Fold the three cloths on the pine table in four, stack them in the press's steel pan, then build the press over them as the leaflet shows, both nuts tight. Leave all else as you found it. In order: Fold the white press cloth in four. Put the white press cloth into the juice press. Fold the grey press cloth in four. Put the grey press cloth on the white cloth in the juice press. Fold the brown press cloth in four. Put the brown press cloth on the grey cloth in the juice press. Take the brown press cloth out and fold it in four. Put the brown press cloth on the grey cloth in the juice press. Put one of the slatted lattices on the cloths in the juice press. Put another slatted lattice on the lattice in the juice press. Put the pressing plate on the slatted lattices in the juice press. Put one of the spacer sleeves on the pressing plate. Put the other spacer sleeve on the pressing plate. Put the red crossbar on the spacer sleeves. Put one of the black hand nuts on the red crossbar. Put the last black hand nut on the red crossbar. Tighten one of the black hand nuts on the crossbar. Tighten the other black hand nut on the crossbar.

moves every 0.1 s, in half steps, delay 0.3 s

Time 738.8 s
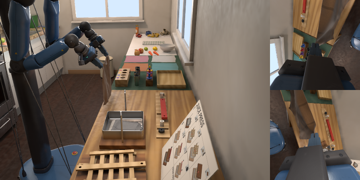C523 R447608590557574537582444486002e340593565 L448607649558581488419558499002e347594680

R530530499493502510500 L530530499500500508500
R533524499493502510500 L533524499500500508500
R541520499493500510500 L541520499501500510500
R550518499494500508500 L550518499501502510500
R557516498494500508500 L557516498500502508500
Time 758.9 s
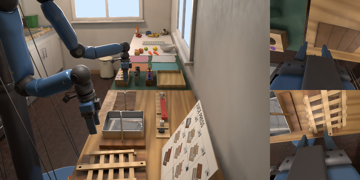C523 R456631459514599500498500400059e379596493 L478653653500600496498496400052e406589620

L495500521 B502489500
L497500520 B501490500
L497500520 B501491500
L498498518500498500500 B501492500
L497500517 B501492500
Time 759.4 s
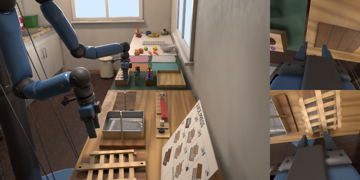C523 R457631452514599500498500400059e380596486 L478653653500600496498496400052e409588615

L498500516 B501492500
L498498513 B502493500
L498500510 B501494500
L498500510 B501495500
L498500510 B501496500
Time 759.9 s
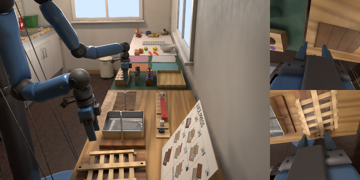C523 R457631448514599500498500400059e380596482 L478653653500600496498496400052e410587613

L497500508 B501497500
L498500507 B500497500
L500498506
L500498503 B500498500
hold
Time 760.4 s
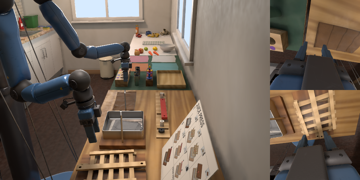C523 R458631445514599500498500400059e381596479 L478653653500600496498496400052e411586612

hold
hold
hold
hold
hold
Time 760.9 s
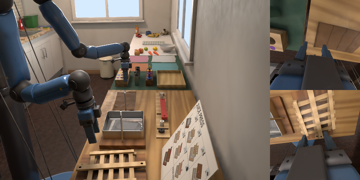C523 R458631445514599500498500400059e381596479 L478653652500600496498496400052e411586611

hold
hold
hold
hold
hold
hold
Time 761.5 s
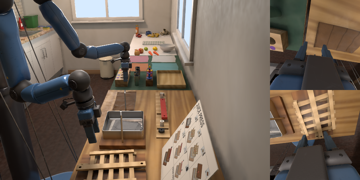C523 R458631445514599500498500400059e381596479 L478653652500600496498496400052e411586611

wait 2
L501514496
L502532490
L502542487
L503548486497502500503
L503550486
L502548487500502500500
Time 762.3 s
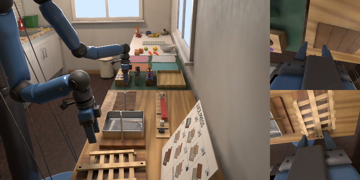C523 R458631445514599500498500400059e381596479 L478656651500600496498496400052e412586611

L500544489
L500536494
L500528497
L500522497
L499514499
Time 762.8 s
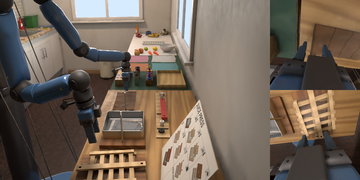C523 R458631445514599500498500400059e381596479 L479670648499600495497495400055e414585612

L500508500
L500508500
L500508500
L499506499
L499504499500500500492
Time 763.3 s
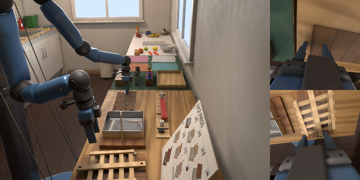C523 R458631445514599500498500400059e381596479 L479675647500600495497495400055e417583613

L499504496497500500500
L499502493497500500485
L499504490497500500500
L497504489497500500493
L499504487496500501500
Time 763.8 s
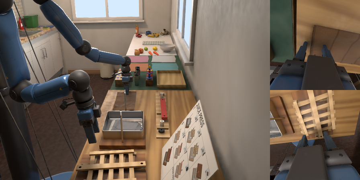C523 R458631445514599500498500400059e381596479 L479676647500600495497495400047e417583613

L497502486496500501490
L497504486494500500490
L499502490494500500494
L499504487493500501500
L500504489493500501494
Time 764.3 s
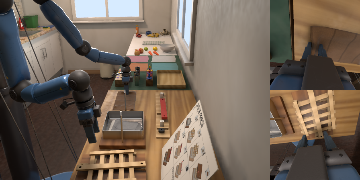C523 R458631445514599499498500400059e381596479 L479676645500600494497494400024e417583613

L499504487492500500500
L497504489492500500493
L497504489490502501493
L499504490490500501495
L499504493492500500495
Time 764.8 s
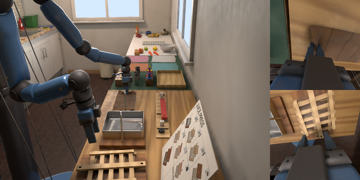C523 R458631445514599499498500400059e381596479 L479676643500599489497489401014e417583613

L499504493496500499495
hold
L499504496499500501500
hold
hold
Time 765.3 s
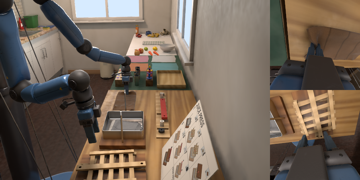C523 R458631445514599499498500400059e381596479 L479676642500599483497483401009e418582615

L497498494500500500500
L499492493503500500500
L500480497506500500500
L500474497506500500500
L500472494507500499500
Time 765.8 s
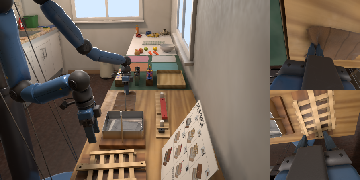C523 R458631445514599499498500400059e381596479 L479676641499599484497484401009e417583613

L500472494507500499500
L499474493506500500500
L499476490506502500500
L500480492506500500500
L500488494
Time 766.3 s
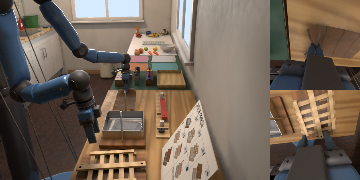C523 R458631445514599500498500400059e381596479 L479669640500599490497490401009e412587609

L500494497
hold
hold
L500490494503500500500
L500480489506500500500
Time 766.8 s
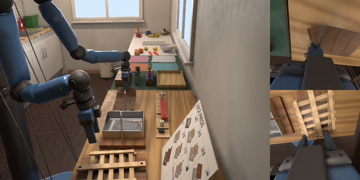C523 R458631445514599500498500400059e381596479 L479665638500600493497493400009e410588607

L499474482508500500500
L498470474510502499500
L498472469510502499500
L498476466508500500500
L499480465511500500500
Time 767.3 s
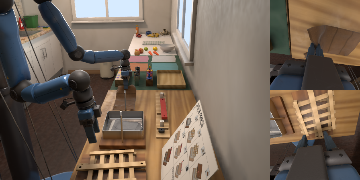C523 R458631445514599499498500400059e381596479 L479661636500600496497496400009e408589604

L499484462511500500500
L498488458511500500500
L498490458511500500500
L497494456511500500500
L498496458511500500500
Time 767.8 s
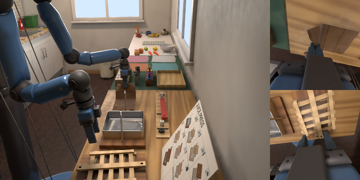C523 R458631445514599499498500400059e381596479 L478655625500600508497508400009e401592596

L498502458513500499500
L498508458511500497500
L499516459511500497500
L499520459511500500500
L498524460511500500500
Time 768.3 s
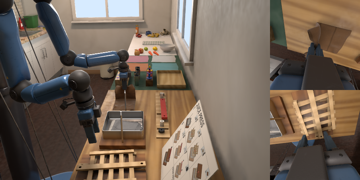C523 R458631445514599499498500400059e381596479 L478654613501598520497520402009e398594592

L498526463513500499500
L498528466511500500500
L501528469510500499500
L499532470510500499500
L499534473508500500500
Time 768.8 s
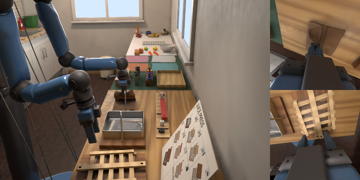C523 R458631445514599499498500400059e381596479 L477660602501595531497531405009e398594588

L499530476508500500500
L499526479507500499500
L499522484506502500500
L500514489504500499500
L500506494503500500500
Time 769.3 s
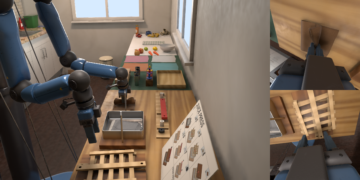C523 R458631445514599499498500400059e381596479 L477669595501592540497540408009e401593585

L499502499
hold
hold
L500500497494500500509
L500502492489500500516
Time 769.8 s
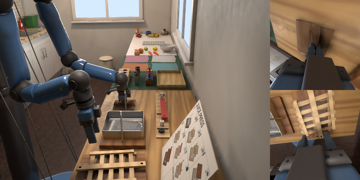C523 R458631445514599500498500400059e381596479 L477672593501591542497542410009e403592584

L500502492486500500500
L499500490487500501519
L497500486487500501500
L499502482484500501500
L500504477483500500500
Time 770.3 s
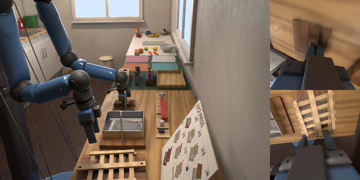C523 R458631445514599500498500400059e381596479 L477672591501594534497534406025e402592585

L499502476483500500500
L498502474482500501500
L499502473482500501500
L500500475484500501500
L499500473486500500500
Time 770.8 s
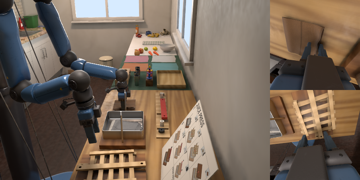C523 R458631445514599500498500400059e381596479 L477673585501598518497518402028e401593586

L499502473486500500500
L498502474487500501500
L499500484
hold
hold
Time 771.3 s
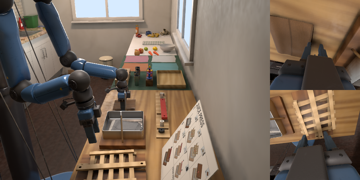C523 R458631445514599500498500400059e381596479 L477674578500600506497506400028e401593586

hold
L500484500499500499500
L499466501497500500503
L499458504497500500503
L500456508497500500509
L501460521
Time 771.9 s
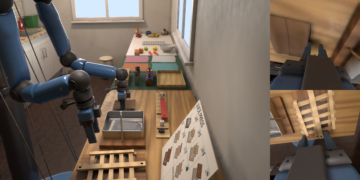C523 R458631445514599500498500400059e381596479 L477671577500600503497503400028e399593586

L501466538499500501517
L502474557
L503480567499500501505
L503490567497500500500
L503496564496500499505
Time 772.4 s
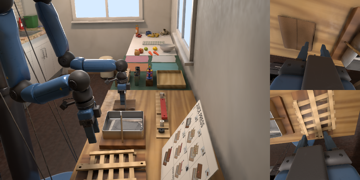C523 R458631445514599500498500400059e381596479 L477661582500600501497501400045e398594588

L502502562496500501500
L502506559496500501503
L502510554494500500500
L502512545494500500500
L501512535
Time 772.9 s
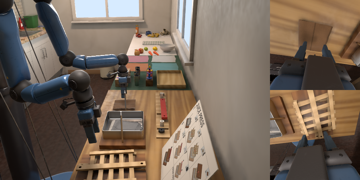C523 R458631445514599500498500400059e381596479 L477659600500600497497497400055e398593592

L501510527
L500504514500500500500
L500500503
hold
hold
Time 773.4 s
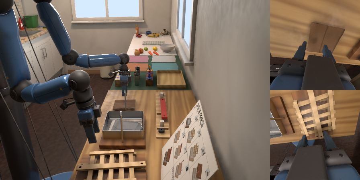C523 R458631445514599500498500400059e381596479 L478662612500600493497493400058e401592596

L500510503
L500522506
L498530507
L498534507
L499534504501500499500
L499530501
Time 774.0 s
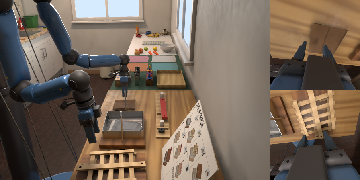C523 R458631445514599500498500400059e381596479 L478664612500600493497493400058e402592596

L500524500
L500520500
L500514500
L500508500
L500506500
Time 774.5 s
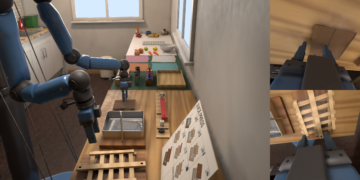C523 R458631445514599500498500400059e381596479 L478674613500600494497494400058e404592597

L500508500
L500506500
L499504499500500500493
L499504496
L499504493499500501486
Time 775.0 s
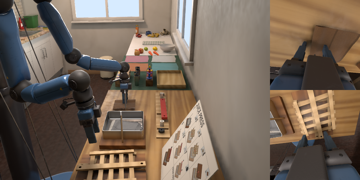C523 R458631445514599500498500400059e381596479 L478676613500600494497494400058e405591597

L497502491
L497502491497500500493
L499504490
L499504493497500500490
L497502491496500501490
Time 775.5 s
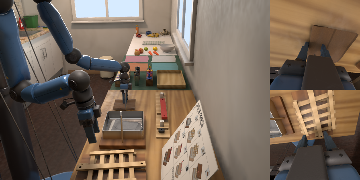C523 R458631445514599500498500400059e381596479 L478676612500600494497494400044e405591597

L497504491496500501496
L497504491496500501500
L497502491494500500493
L497504491494500500500
L499504493494500500495
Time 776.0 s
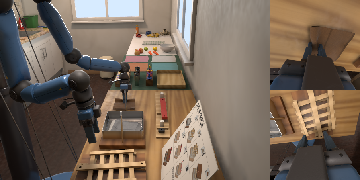C523 R458631445514599500498500400059e381596479 L478676610500600490497490401024e405591597

L499504493493500501500
L499504493493500501492
L497504491494500500492
L497504489497500500493
L497504491499500501493
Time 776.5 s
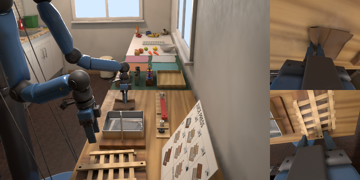C523 R458631445514599500498500400059e381596479 L478676608500599485497485401015e405591597

L499504493499500501493
L497504494
hold
hold
hold
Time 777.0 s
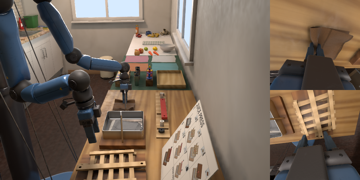C523 R458631445514599500498500400059e381596479 L478676607499599484497484401013e406591597

hold
L497498497
L497492497500500500500
L500482497504500499500
L500476497506500500500
L499474499506500500500
L500472497506500500500
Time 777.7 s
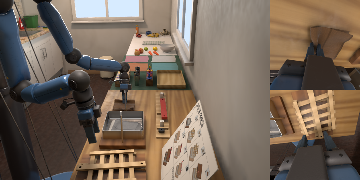C523 R458631445514599500498500400059e381596479 L477675607500599484496484401013e404592596

L500474494506500500500
L499476493506500500500
L500476492506500500500
L500478492
L499484493503500500500
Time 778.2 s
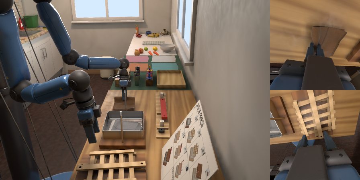C523 R458631445514599499498500400059e381596479 L477668606500599490496490401013e401593595

L499490496
hold
L500498500
hold
hold
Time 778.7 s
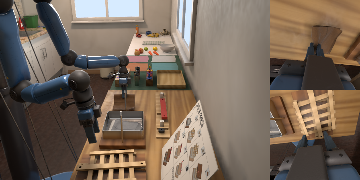C523 R458631445514599500498500400059e381596479 L477663604500600493497493400013e400593594

hold
L500492494501500499500
L500484492
L499476487501502499500
L499470484
L497466483500502497500
L498462480501504496500
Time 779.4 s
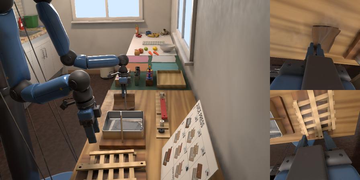C523 R458631445514599500498500400059e381596479 L477661603501600493496494400013e398593593

L495458477501506496500
L493454479501510496500
L492450477502514493500
L488448476500518492500
L486452474500520492500
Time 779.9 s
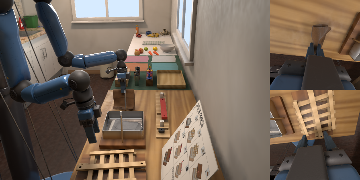C523 R458631445514599500498500400059e381596479 L477650597504600495492495400013e394594591

L485458473502520493500
L485466473502524493500
L484472471503530494500
L482476470503532494500
L482478467503532494500
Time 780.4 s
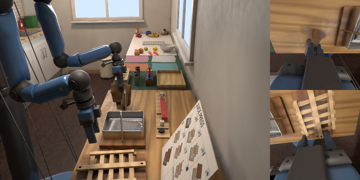C523 R458631445514599500498500400059e381596479 L474638591510599495476498403013e389595590

L481480466503532494500
L482482464503532494500
L482484464503530494500
L482486461503530494500
L482488459503532494500
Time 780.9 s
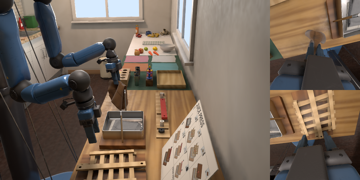C523 R458631445514599500498500400059e381596479 L469631582515599494448503415013e384596589

L482492459504532496500
L482492456504532496500
L484492452504532496500
L485492450504532496500
L484492449504532496500
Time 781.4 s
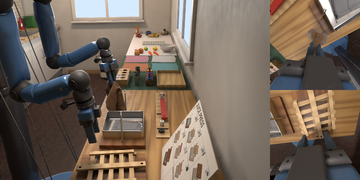C523 R458631445514599499498500400059e381596479 L463628570518598493423510437013e379596589

L485494447506532497500
L487496446507530496500
L487498446506528497500
L487498443506526497500
L488498442506524497500
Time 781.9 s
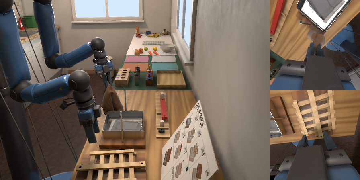C523 R458631445514599499498500400059e381596479 L460626557520598493409515461012e378596589

L487500440504522499500
L488502439506520500500
L490500438507520499500
L491500442507520499500
L492502446506518500500
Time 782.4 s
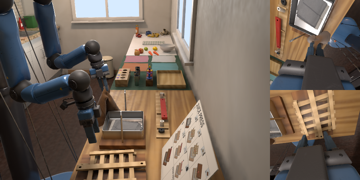C523 R458631445514599499498500400059e381596479 L456626541521598494403520485012e382596586

L495506452503510500500
L497508456501504501500
L498510463503500503500
L496512470
L496510479503500500500
